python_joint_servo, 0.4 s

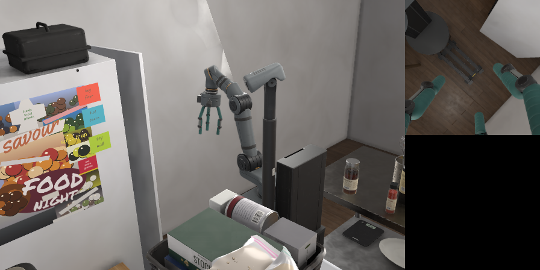R joints 4 1 7 67 -44 143 -53, 481 27 1215, -6 20 -98, 7 98 19, 91. Torso joints 745. Base. Camera -1029 1271 2078, 71 -57 -41, -64 -77 -5
arm.servo_j([0.063, 0.015, 0.116, 1.163, -0.774, 2.496, -0.929])
arm.gripper.move(0.091)
torso.move(0.745)
base.move(0.000, 0.000, 0.000)

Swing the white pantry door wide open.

arm.servo_j([-0.061, 0.218, 0.036, 1.559, -0.252, 2.123, -0.696])
arm.gripper.move(0.054)
